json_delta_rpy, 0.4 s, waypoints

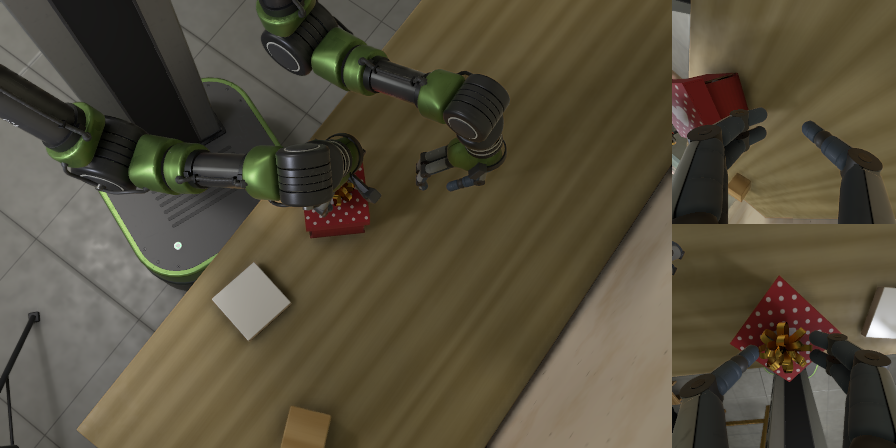R 416 178 138, 0 0 -100, 32 -95 0, 55, tips 0 -36 146, 12 36 147, -12 36 147. L 494 342 91, -10 -40 -91, 58 72 -38, 38, tips 0 29 145, 12 -27 146, -12 -27 146. Base. Camera 715 -26 1281, -21 14 -97, 54 84 1

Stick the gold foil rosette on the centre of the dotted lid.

{"right": {"position": {"x": -2.2, "y": -2.2, "z": -15.9}, "rotation": {"roll": 0.3, "pitch": 0.5, "yaw": 0.0}, "grip": 0.31, "thumb": {"thumb_x": 0.0, "thumb_y": 2.3, "thumb_z": -0.3}, "index": {"index_x": 0.0, "index_y": -2.1, "index_z": -0.1}, "middle": {"middle_x": 0.0, "middle_y": -2.8, "middle_z": -0.1}}, "left": {"position": {"x": 0.1, "y": -0.2, "z": 0.1}, "thumb": {"thumb_x": 0.0, "thumb_y": 0.1, "thumb_z": 0.0}, "index": {"index_x": 0.0, "index_y": 0.7, "index_z": -0.1}, "middle": {"middle_x": 0.0, "middle_y": 0.7, "middle_z": -0.1}}}
